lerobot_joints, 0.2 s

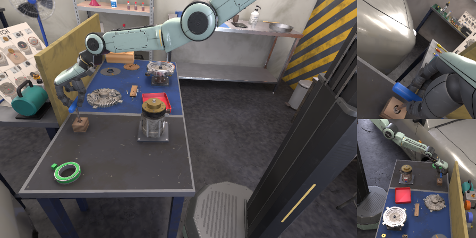R joints -5 41 36 12 -42 -20, 810 112 131, 0 0 -100, 95 32 0, 11, tips 20 40 148, 31 70 150, 8 70 150, -14 49 75. Torso joints 837. Base. Camera 291 645 582, 14 -78 -61, -96 -25 9
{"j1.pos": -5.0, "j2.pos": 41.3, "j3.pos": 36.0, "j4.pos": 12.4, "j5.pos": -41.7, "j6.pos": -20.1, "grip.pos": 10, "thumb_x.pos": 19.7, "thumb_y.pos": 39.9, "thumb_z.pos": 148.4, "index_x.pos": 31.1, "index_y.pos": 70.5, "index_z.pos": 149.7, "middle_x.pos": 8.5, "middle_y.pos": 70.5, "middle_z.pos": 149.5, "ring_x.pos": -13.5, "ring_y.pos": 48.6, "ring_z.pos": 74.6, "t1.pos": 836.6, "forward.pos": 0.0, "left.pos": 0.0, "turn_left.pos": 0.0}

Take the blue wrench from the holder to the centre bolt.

{"j1.pos": -5.0, "j2.pos": 39.5, "j3.pos": 42.8, "j4.pos": 11.4, "j5.pos": -46.5, "j6.pos": -18.7, "grip.pos": 0, "thumb_x.pos": 21.3, "thumb_y.pos": 58.3, "thumb_z.pos": 141.9, "index_x.pos": 28.9, "index_y.pos": 60.2, "index_z.pos": 147.1, "middle_x.pos": 7.4, "middle_y.pos": 60.5, "middle_z.pos": 145.5, "ring_x.pos": -13.5, "ring_y.pos": 49.6, "ring_z.pos": 71.6, "t1.pos": 836.6, "forward.pos": 0.1, "left.pos": 0.0, "turn_left.pos": 0.0}
